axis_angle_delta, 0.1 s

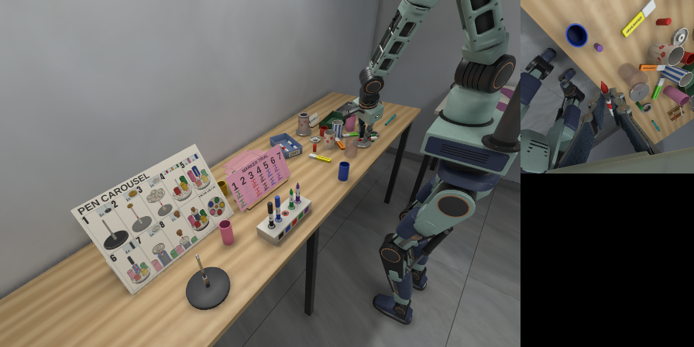R 323 68 930, 11 -35 -93, 92 -32 23, 13. Base. Camera -34 1035 1491, 57 -57 -60, -74 -66 -8

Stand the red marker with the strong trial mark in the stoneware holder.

position: -0.3 4.8 2.9; rotation: 0.61 -0.61 -0.51 8.9; gripper: 0.0
base: 0.0 0.0 0.0
